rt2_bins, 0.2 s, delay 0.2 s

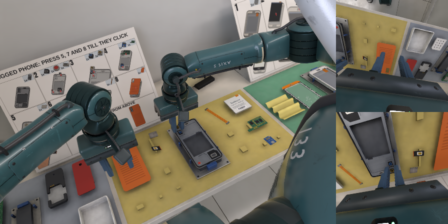R 497 24 863, 5 4 -100, 6 100 4, 14. L 410 223 932, 0 0 -100, 9 100 0, 39. Base. Camera 39 223 1422, 66 -26 -70, -47 -87 -13

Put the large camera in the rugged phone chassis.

0 128 128 127 128 128 128 226 128 128 128 128 128 128 166 128 128 128
